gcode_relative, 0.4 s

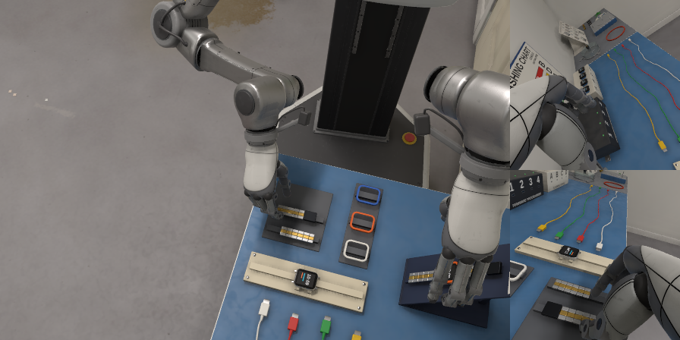R 499 -165 58, 6 37 -93, 98 -20 -2, 21, tips 14 24 134, 17 75 136, 7 47 80, -11 43 72. L 690 79 372, 0 0 -100, -100 0 0, 104, tips 9 10 133, 25 -112 135, 6 -113 135, -11 -113 131. Camera 1021 -121 1155, -47 -9 -88, -17 99 -1

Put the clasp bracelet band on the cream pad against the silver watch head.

T1 G91 G1 X-3.4 Y-3.1 Z-10.3 A0.3 B-0.1 C0.1 S16.9
T1 M100 (thumb) -0.2 1.3 0.0
T1 M100 (index) -0.9 -0.8 -0.3
T1 M100 (middle) -0.4 -0.2 0.1
T1 M100 (ring) 0.0 0.0 -1.0
T2 G91 G1 X0.5 Y-0.2 Z-0.3
